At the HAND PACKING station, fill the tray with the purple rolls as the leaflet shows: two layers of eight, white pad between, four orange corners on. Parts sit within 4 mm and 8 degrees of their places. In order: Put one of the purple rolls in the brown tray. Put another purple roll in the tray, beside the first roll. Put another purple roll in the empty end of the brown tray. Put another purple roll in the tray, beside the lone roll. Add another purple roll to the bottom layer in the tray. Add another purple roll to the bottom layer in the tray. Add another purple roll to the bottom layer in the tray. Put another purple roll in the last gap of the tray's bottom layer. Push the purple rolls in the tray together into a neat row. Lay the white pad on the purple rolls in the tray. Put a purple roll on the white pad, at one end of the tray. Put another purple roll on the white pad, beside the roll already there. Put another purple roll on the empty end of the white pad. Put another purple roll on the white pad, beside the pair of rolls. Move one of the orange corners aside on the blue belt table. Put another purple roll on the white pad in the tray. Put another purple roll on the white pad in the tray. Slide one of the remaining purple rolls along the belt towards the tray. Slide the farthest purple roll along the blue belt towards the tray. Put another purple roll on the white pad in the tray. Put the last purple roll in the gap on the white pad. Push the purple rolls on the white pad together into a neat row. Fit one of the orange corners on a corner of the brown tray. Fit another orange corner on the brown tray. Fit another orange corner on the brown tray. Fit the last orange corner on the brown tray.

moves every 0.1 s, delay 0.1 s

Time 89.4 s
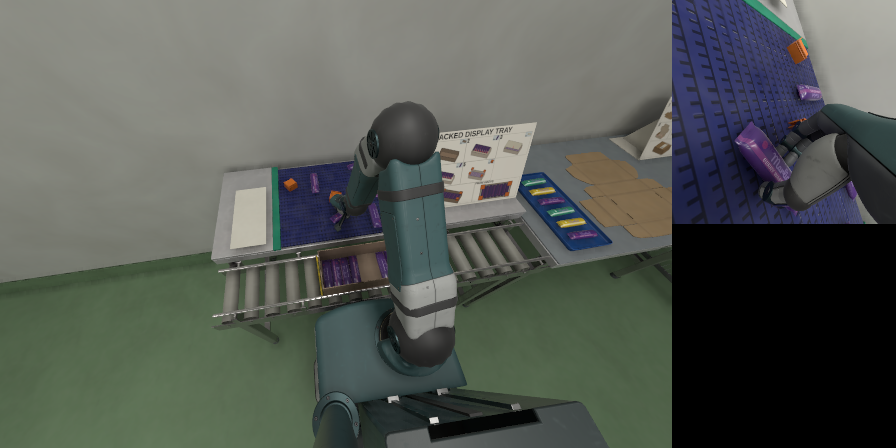C556 R503679390525595518440500580031t516522625i521568626m504568626e520548325 E493556

Rt500508498i500497499m500497499
Rt501515497i499494498m500495499
Rt501518496i499491497m500494498
R500498500
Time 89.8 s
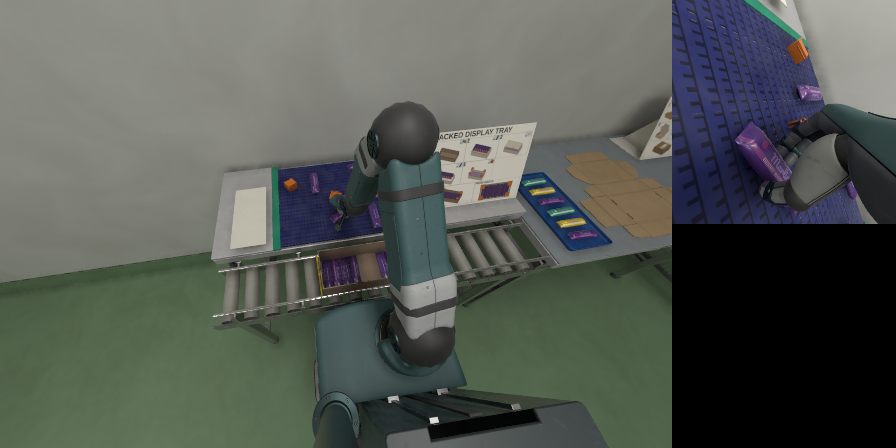C556 R503679390525595518440500580029t516523624i521568625m504568626e520548325 E493556

R500486499i500490497m500493497
R502474496499502501500
R508471481492510505500i500490498
R514475465484521510500
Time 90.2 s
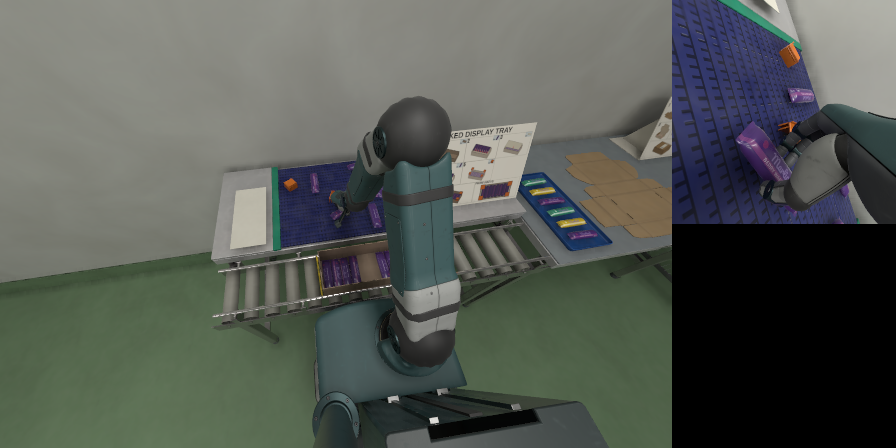C556 R504672388523596516442501582029t516523624i521567625m504567625e521544320 E493556

R520483452478529512500
R523490446476535512500
R524494446475539511500
R524495448475542509500
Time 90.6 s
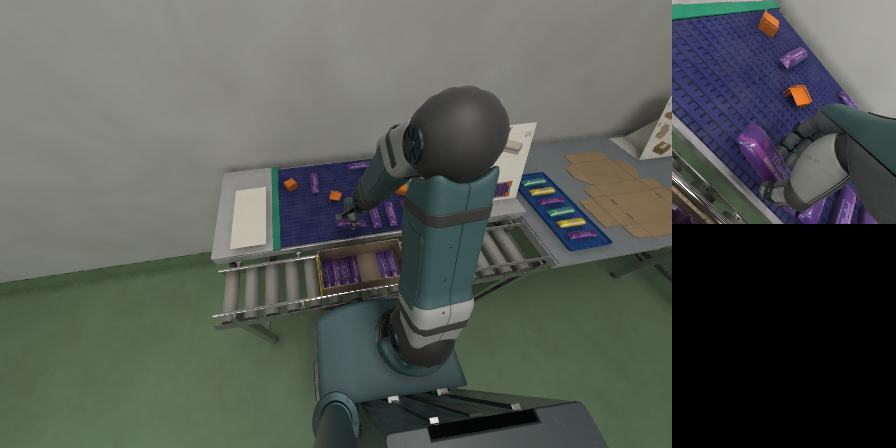C556 R511666366504598478482522596028t516523624i521567625m504566625e527534306 E493556

R524497455475544507500
R523499462475545504500
R521500470476546501500
R519501476477545499500
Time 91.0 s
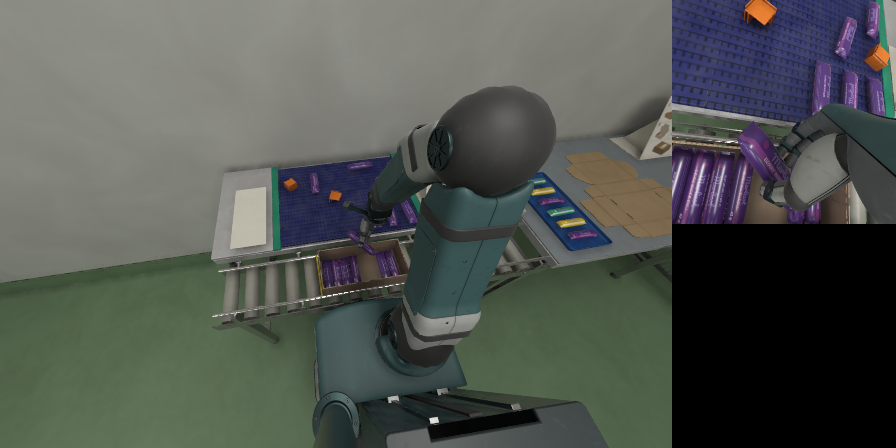C556 R519664346471584454538555575028t516523624i521567625m504566625e531531298 E493556

R517501479477544496500
R514503482479540494500
R508510488485527495500
R502515494492514497500
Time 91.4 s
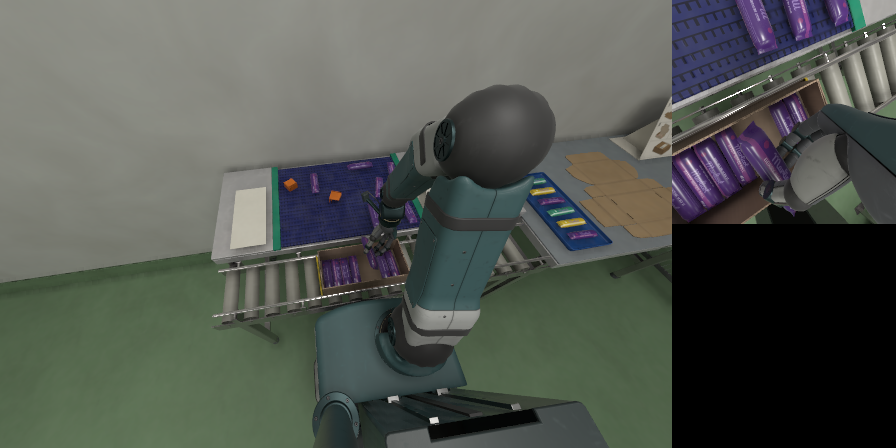C556 R526665338446571456572567520028t516523624i521567625m504566625e535533302 E493556

R499512498
hold
hold
hold
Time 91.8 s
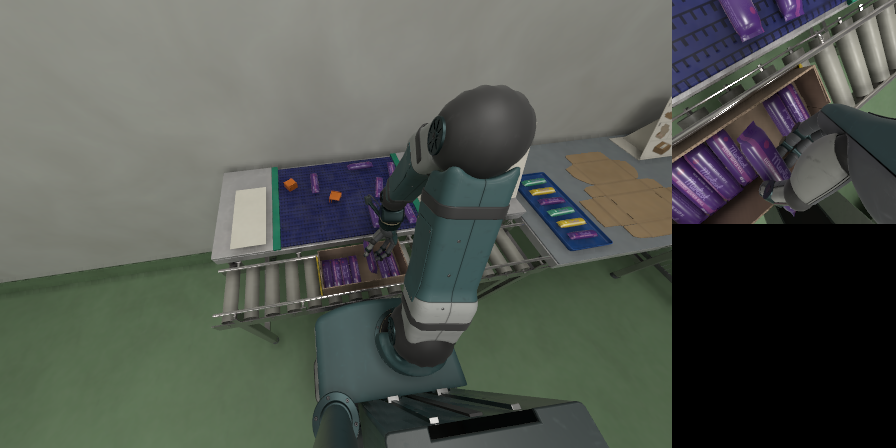C556 R526668337444571457574566512028t516523624i521567625m504566625e535535308 E493556

R500511499500499500500
R500524499500498501500
R500532500500498501500
R500533500500499500500
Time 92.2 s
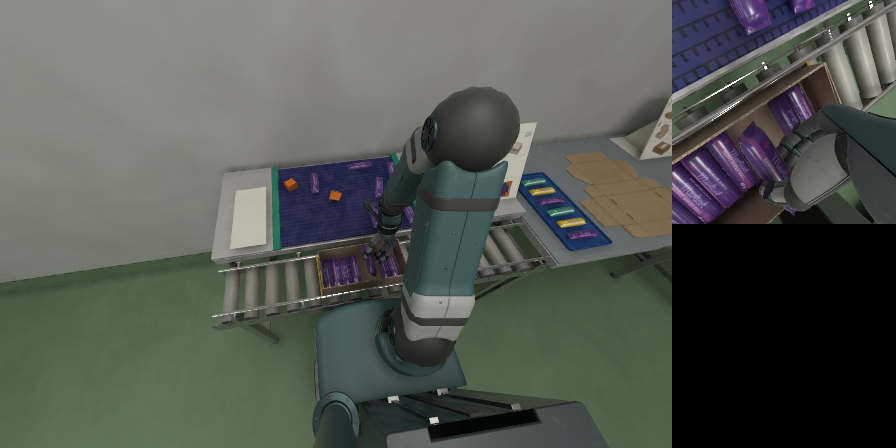C556 R526675337444570456573567513028t516523624i521567625m504566625e535538313 E493556

R500528500
R500520500
R499511500
Rt500516496m501495499
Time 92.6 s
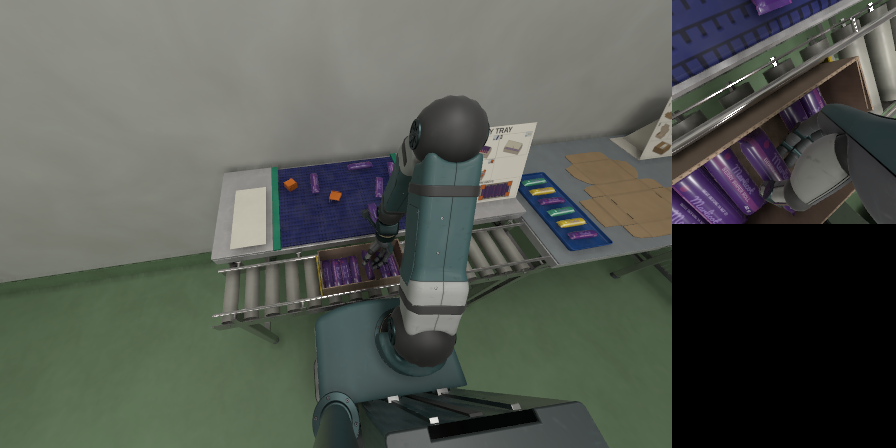C556 R526686336444570455573567513028t516523624i521567625m504566625e535545323 E493556

hold
hold
R501499500t501512498i499492498m500495499
R501498500t500504499i500497499m500498499
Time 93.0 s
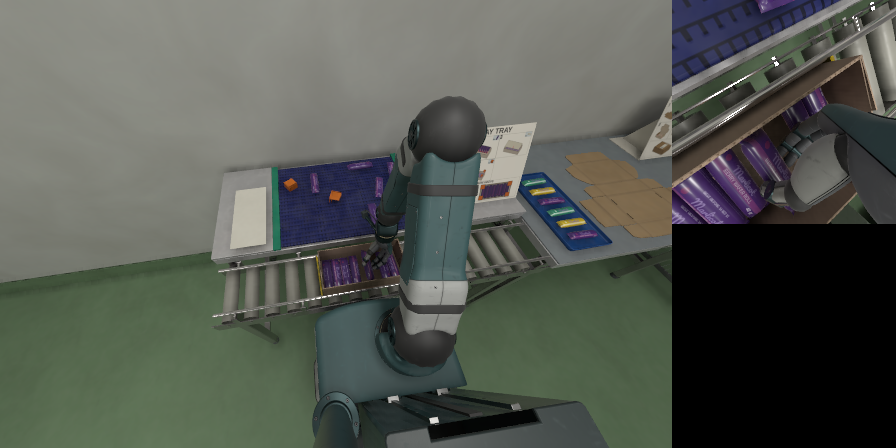C556 R526687337444570455573567513028t515524624i521567626m504567625e535546324 E493556

R499498499t500499500i500501500m500501500
R498499499500499500500t500497500i500503500m500503500
R496500500500498500500t500495500i500505500m500505500
R495500500500498500500t500489500i500512500m500512500
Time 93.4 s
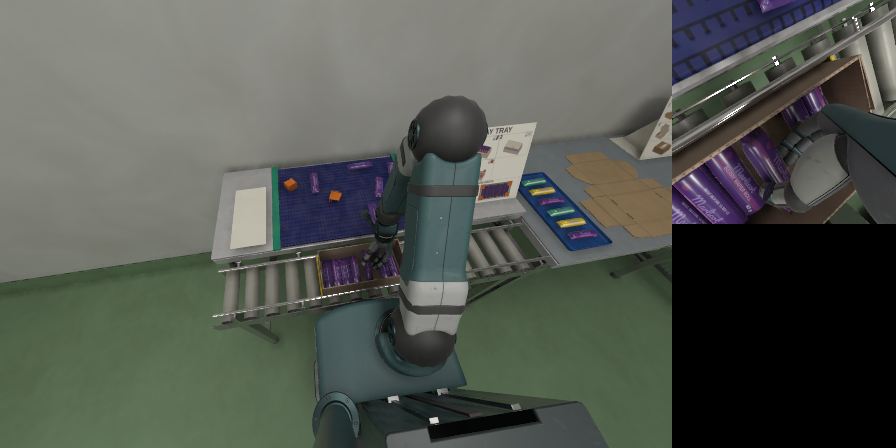C556 R526686336445570455573567514033t515521624i521570626m504569626e535545324 E493556

R495501499500498500500t500493500i500510500m500510500
R496498499500498500500i500506500m500506500
R499487500
R502475500t500501500
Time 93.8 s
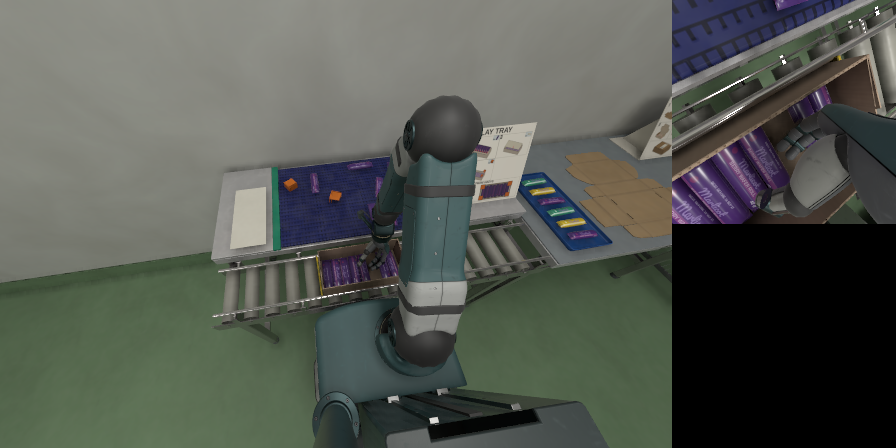C556 R523685336446570453573567516051t515514624i521580626m504579626e533545323 E493556

R503465500500501500500
R504460502502500500500
R506464512510493502500
R510472523518484504500
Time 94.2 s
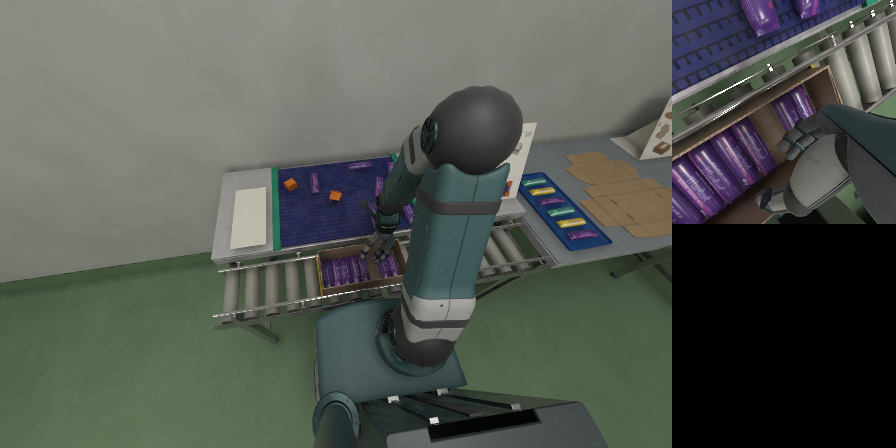C556 R525670337446572456572566519050t515514624i521580626m504579626e534536310 E493556

R512484531526477502500
R512494536531472499500
R512498538533469494500
R511498538533469490500
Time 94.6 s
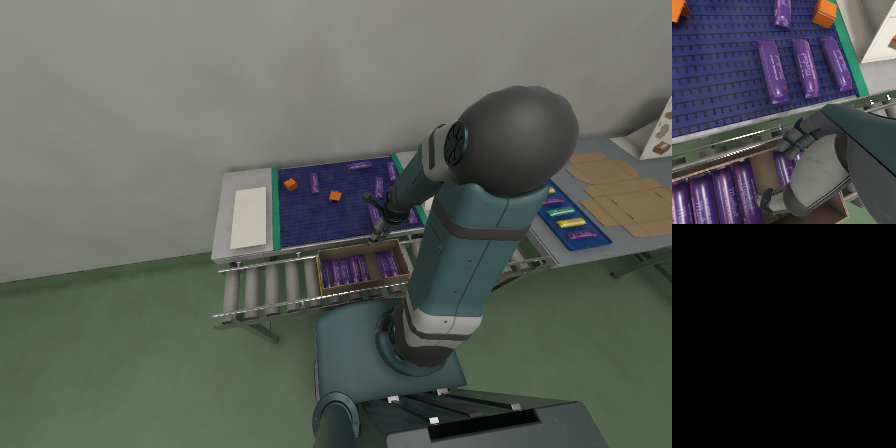C556 R530664352460586470555549568050t515515624i521580626m504579626e536531298 E493556

R511499538533470486500
R511500537533472482500
R511500536533473478500
R511501536532476474500
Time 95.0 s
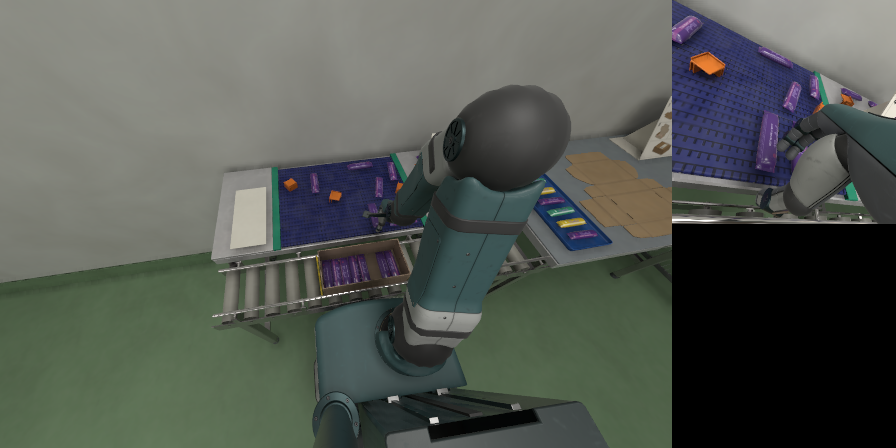C556 R536664370489599504522498598050t515515624i521580626m504579626e537532301 E493556

R511502535531479473500
R509504531529484473500
R505510521521490481500
R502514511511495490500
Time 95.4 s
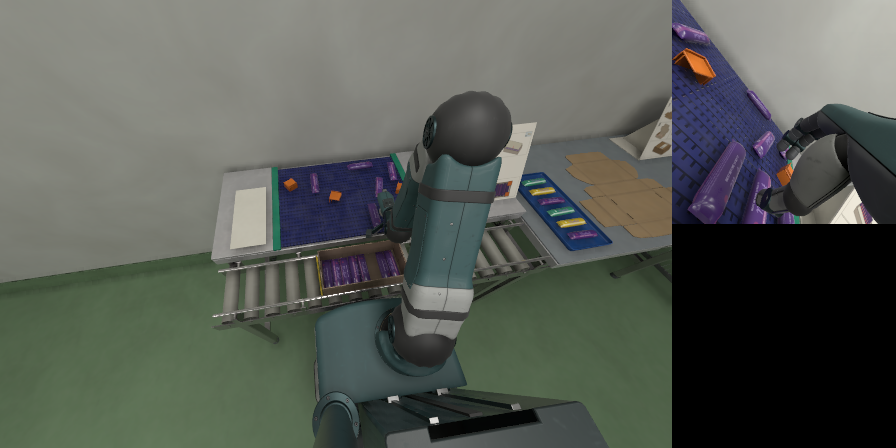C556 R542664385520586546484456589050t515515624i521580626m504579626e538542318 E493556

R501510504505498495500
hold
hold
R500501500
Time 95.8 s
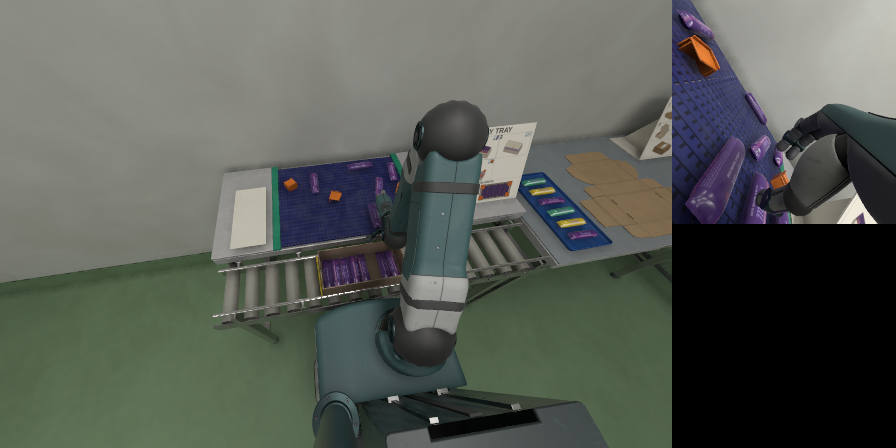C556 R542667387524582552479452585050t515515624i521580626m504579626e539549328 E493556

R500503500
R500510500
R498518500
R493520499500499500500
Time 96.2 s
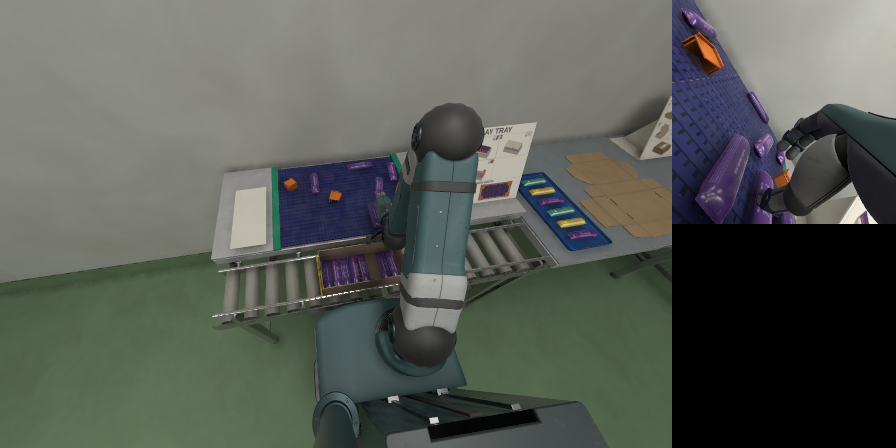C556 R542670388524582553479452585050t515515624i521580626m504579626e539551330 E493556

R488515497499497500500
R482508496497496500500
R476503496495494500500
R474502499491494500500
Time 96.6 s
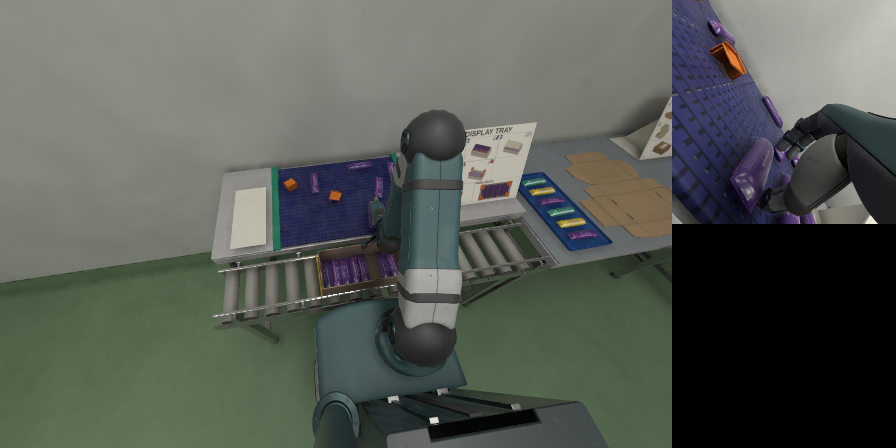C556 R536676386521583551475454585050t515515624i521580626m504579626e536556335 E493556

R473502503488494500500
R473501506487494500500
R474501508487494499500
R475502512487494499500
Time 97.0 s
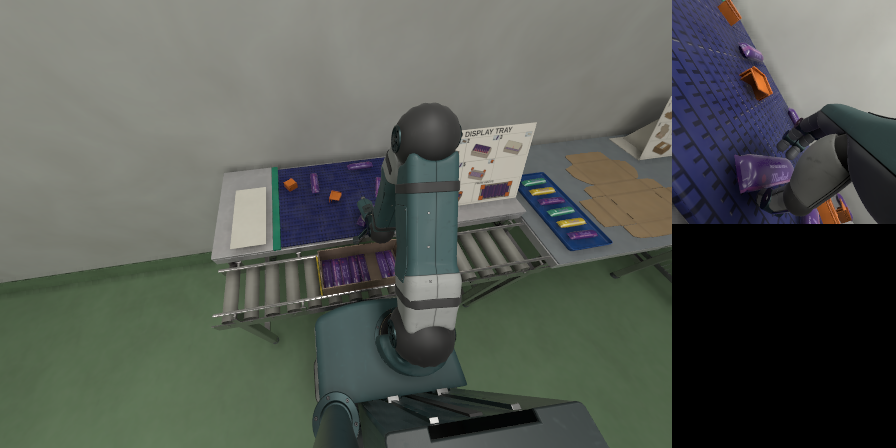C556 R525677387517591538466469589050t515515624i521580626m504579626e531551330 E493556

R476502514487495499500
R479502515488496499500
R484501514490497499500
R496501509491500499500
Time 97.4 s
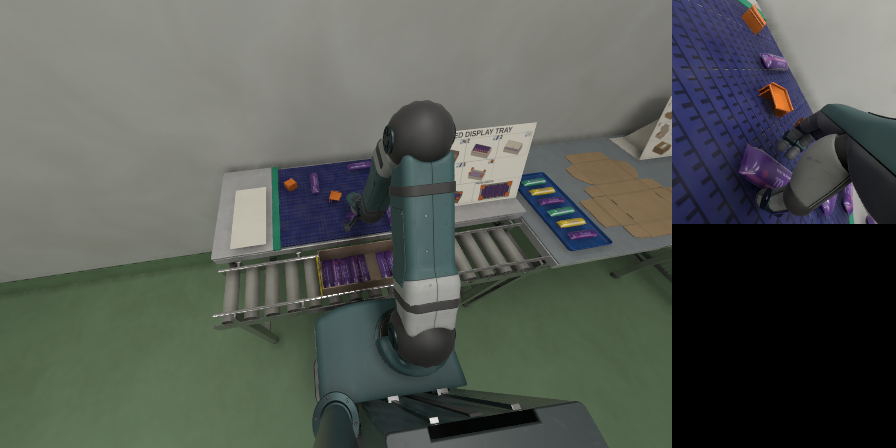C556 R516679393517596522460487591050t515515624i521580626m504579626e527548327 E493556

R508501505492502499500
R513500503493503499500
R513500502494503499500
R508500501
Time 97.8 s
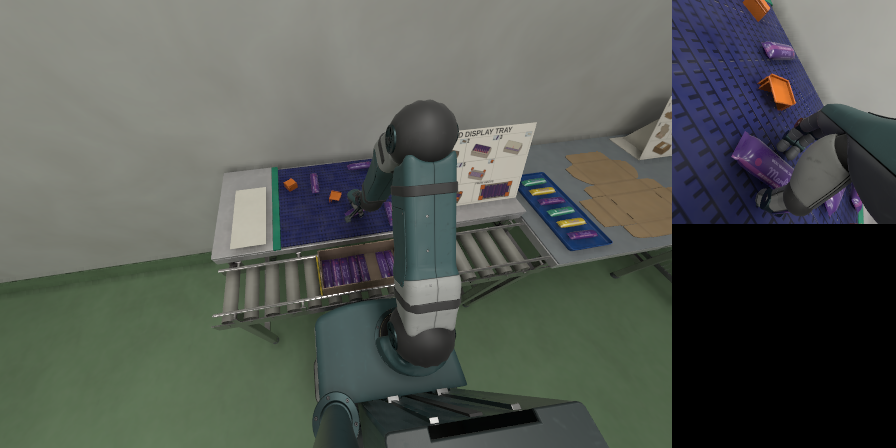C556 R519679395519598510462498592050t515515624i521580626m504579626e527548326 E493556

hold
R501500500
hold
Rt500505500i500495500m500495500
R499500500501496498500
R498501500503493495500i500495500m500494500
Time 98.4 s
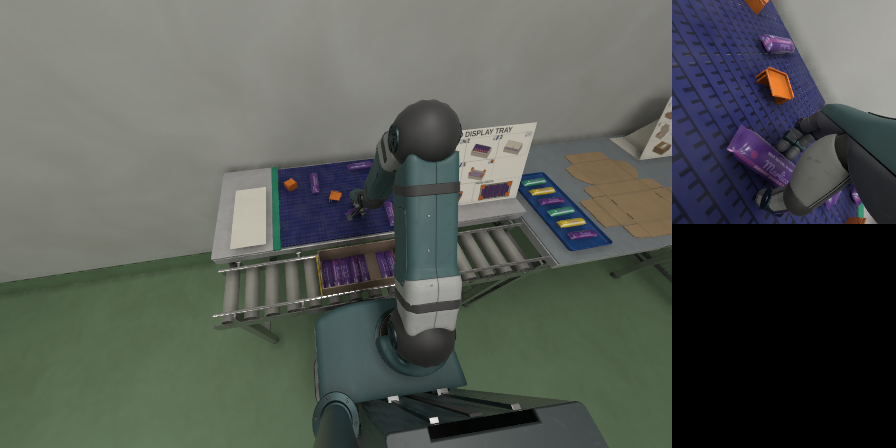C556 R520679395519598508463500593048t515515624i521579626m504578626e528548326 E493556

R497501499503491494500t500504500i500494500m500494500
R497500499503491494500t500504500i500494500m500494500
R498500499503491494500t500504500i500494500m500494500
R498501499503492494500t500504500i500494500m500494500
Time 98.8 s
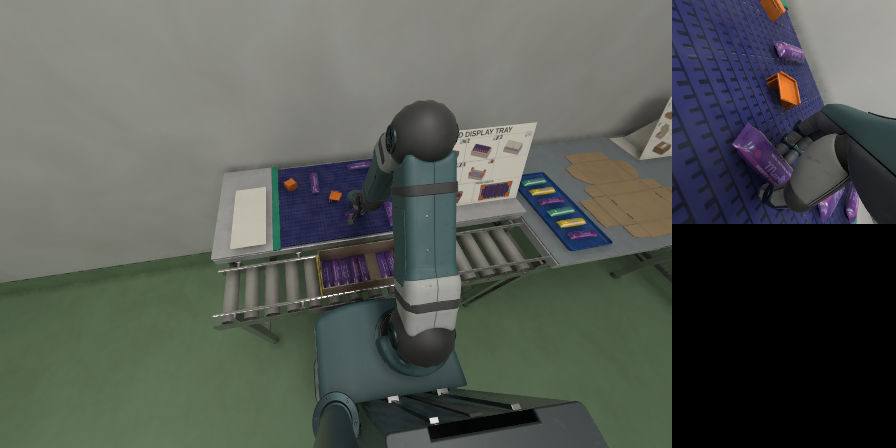C556 R519679395526595515452500588035t515521624i521571626m504571626e527548327 E493556

Rt500499500i500494500m500499500
Rt500503499i500497499m500498499
R500500500500500500500t501510498i500495498m500497498
Rt502517496i499493497m500495498
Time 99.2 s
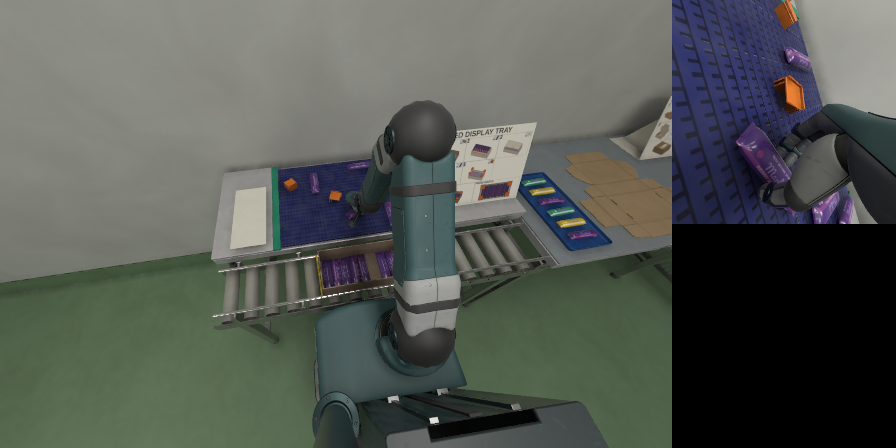C556 R519680395530593519445500584032t515520625i521567626m504568626e527549327 E493556

Rt502518496i499491497m500495498
R500498500
R500486500t501516497i500490498
R501474499498502501500
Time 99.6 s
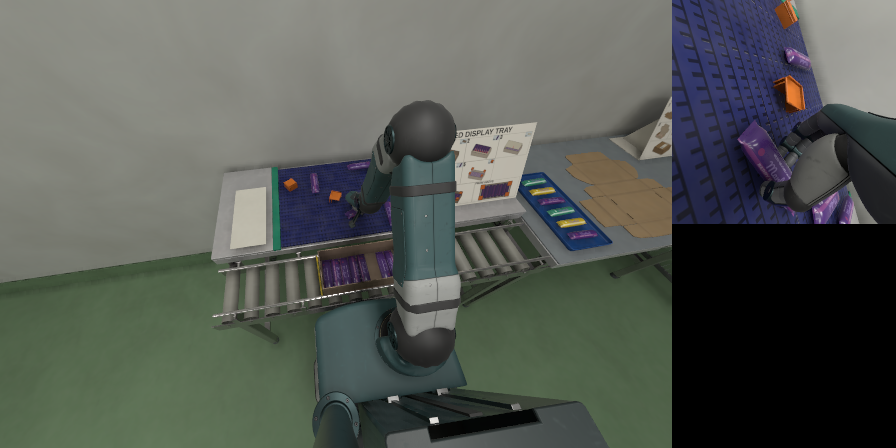C556 R519679395530593519445500584029t515523624i521567625m504567625e527548327 E493556

R504470495491512508500m500494498
R508473491482524514500
R511481488477532516500
R513489484475537516500
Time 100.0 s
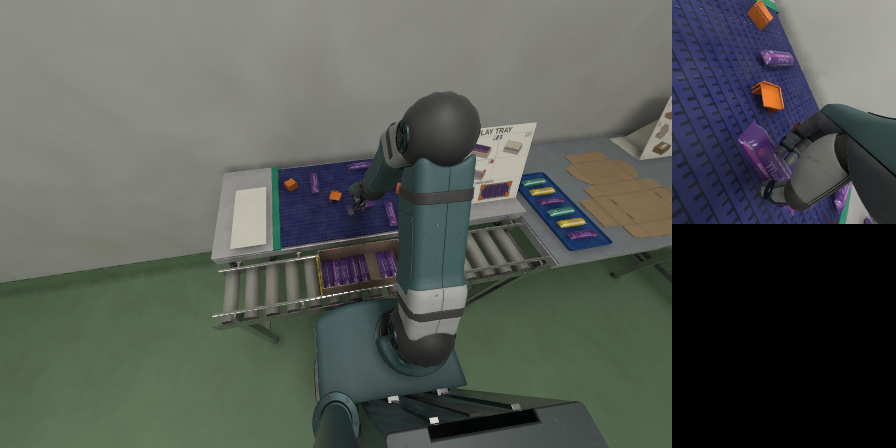C556 R520668392521598502461507592028t515523624i521567626m504567625e529541317 E493556

R514494476474541514500
R515495467474542511500
R516497457475542508500
R517499448476542505500
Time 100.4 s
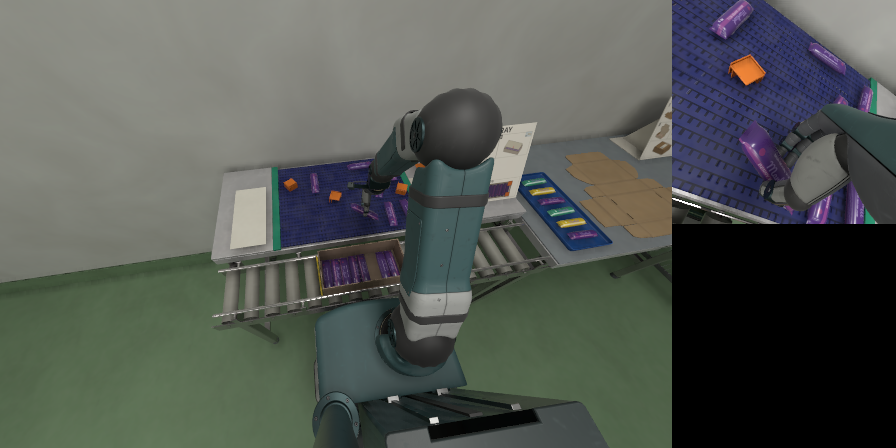C556 R524664380489592462513539591028t515524624i521567626m504567625e533539314 E493556

R517500441478541502500
R516501438479539500500
R514502438479538498500
R511503444481534497500
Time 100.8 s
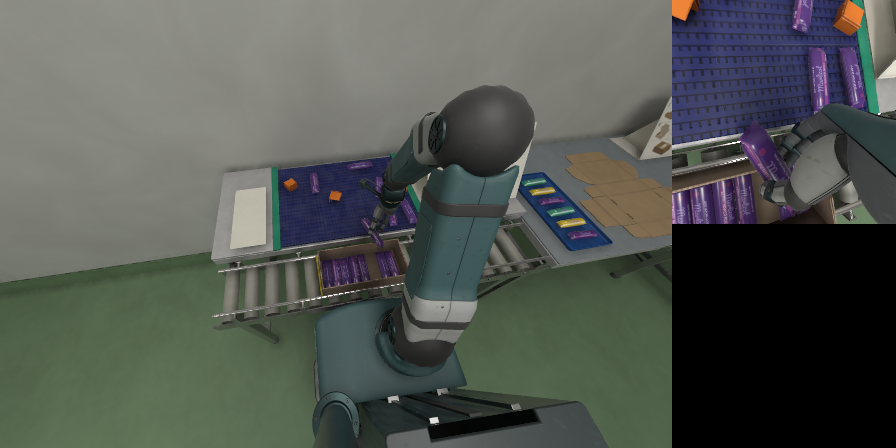C556 R530664355457576452557565551028t515524624i521567626m504567625e536535308 E493556

R506510463487522497500
R501516481493510498500
R499512494497504499500
R498504499
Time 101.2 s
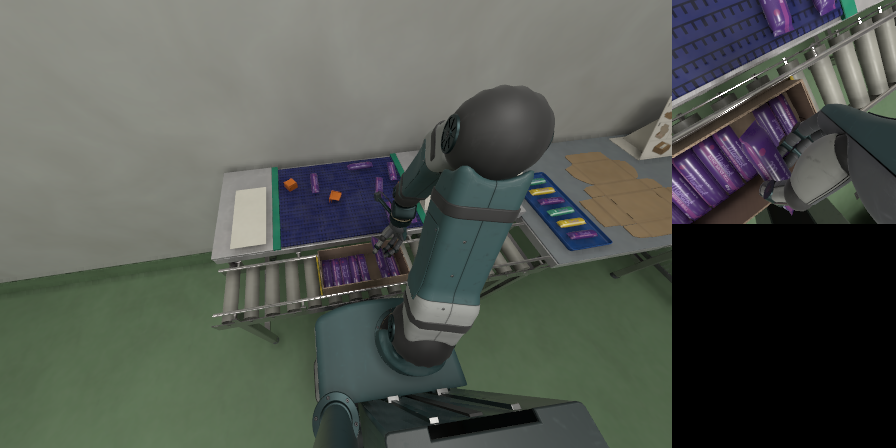C556 R533667338443569455571569515028t515524624i521567626m504567625e539535308 E493556

Rt500515496i499489497
hold
R500502500
R501510499502500500500
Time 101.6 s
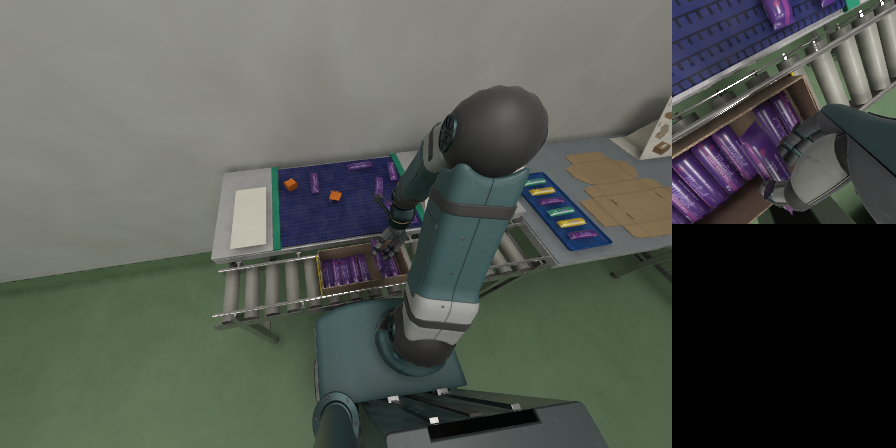C556 R533668338443569456571569514028t515524624i521567626m504567625e539536309 E493556

R502520499503500500500
R501529500502500500500
R500532500
R500527500
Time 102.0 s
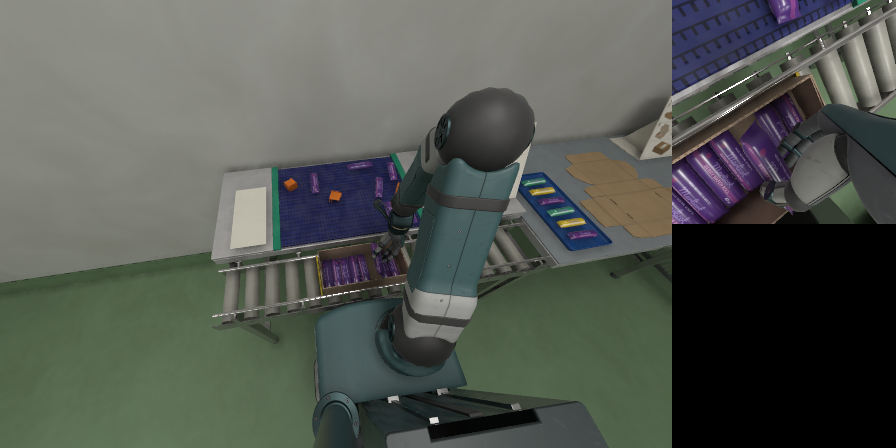C556 R533676338443570457571568516028t515524624i521567626m504567625e540539315 E493556

R500519500
R499509500
hold
R499500500
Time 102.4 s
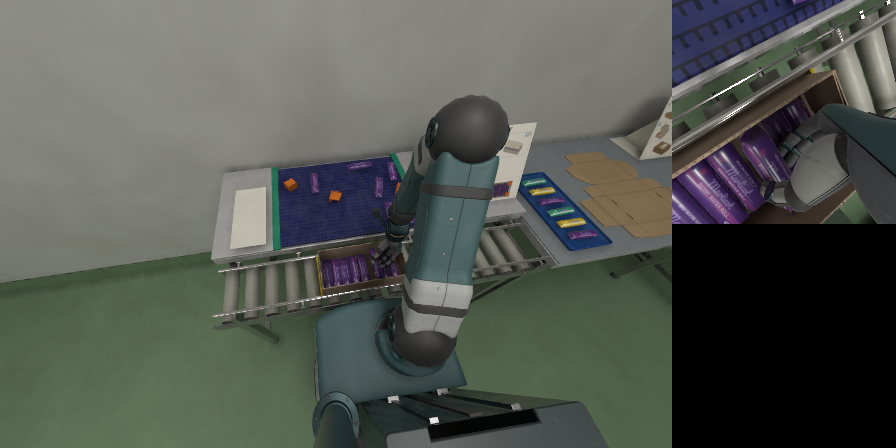C556 R533685338443570457571568516028t515524624i521567626m504567625e541545322 E493556

hold
Rt500511498i500492498m501496499
R500499500t500504499i500497499m500499499
R500498500t500499500i500501500m500501500
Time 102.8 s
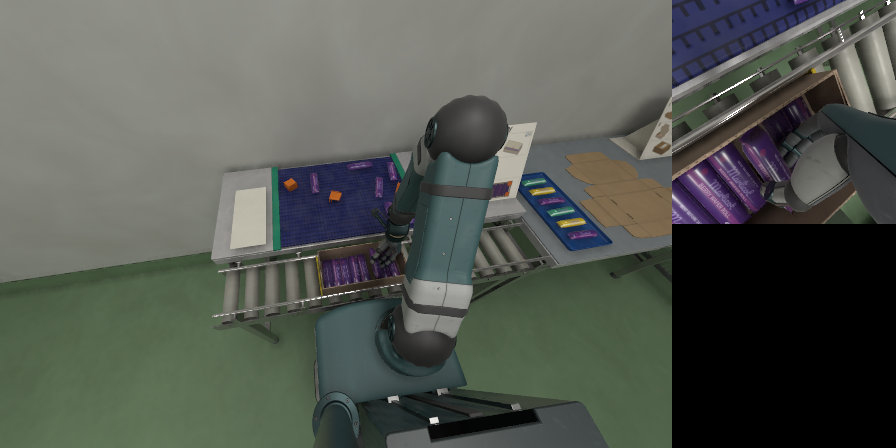C556 R533685338443570457571568516029t514523624i521567626m504567625e541545322 E493556

R500498500t500497500i500503500m500503500
R500498500t500496500i500504500m500504500
hold
Rt500499500i500504500m500503500
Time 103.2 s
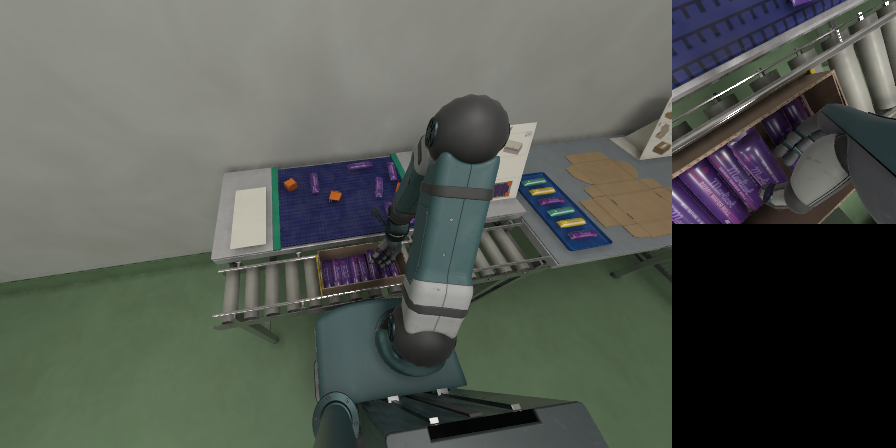C556 R533684338443570458571568516036t514520624i521571626m504571625e541544322 E493556

Ri500502500
R499499500t501501500
R491497498500496500500m500501500
R482495496500492500500
R477495495500491500500
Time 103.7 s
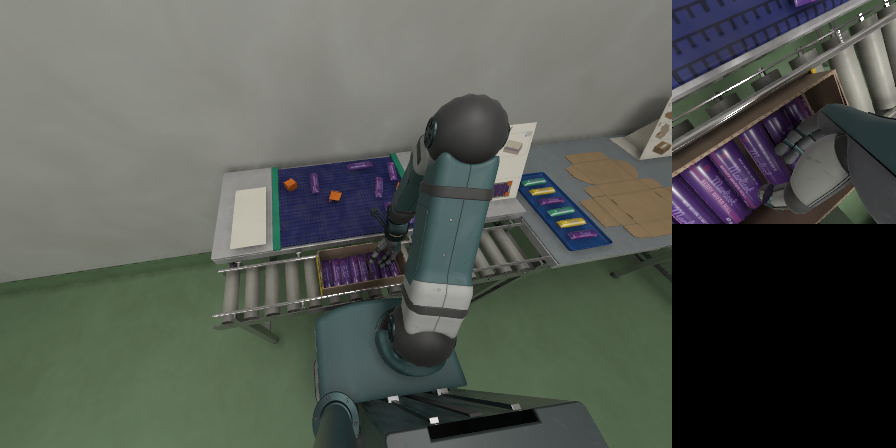C556 R531684337444570456571568518038t515520624i521573626m504573625e539544321 E493556

R478496496500491500500
R488501498500494500500
R500507500
R508507501500502500500
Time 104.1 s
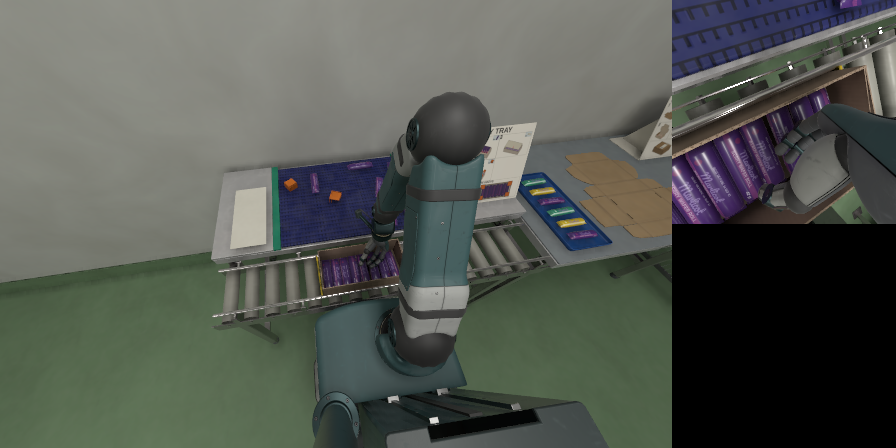C556 R523683336450570450569568526038t515520624i521573626m504573625e533543320 E493556

R511503502500504500500
R508501501500503500500
hold
hold
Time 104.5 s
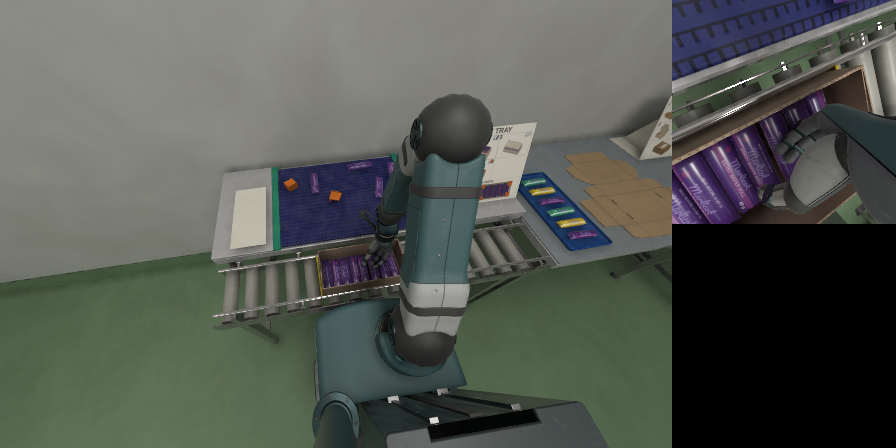C556 R526685336448570452569568524038t515520624i521573626m504573625e535544322 E493556

hold
hold
Ri500501500
R500499500t500494500i500508500m500506500
